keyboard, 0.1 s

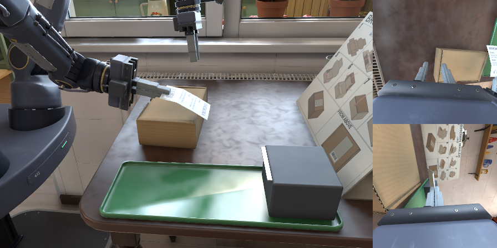R -56 270 637, 96 21 -16, 21 -98 -3, 0. L 16 260 868, 10 98 -19, -18 -17 -97, 34. Base. Camera 410, -1 48 88, 100 3 0

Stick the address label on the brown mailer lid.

R> a9 f1 w22 x1
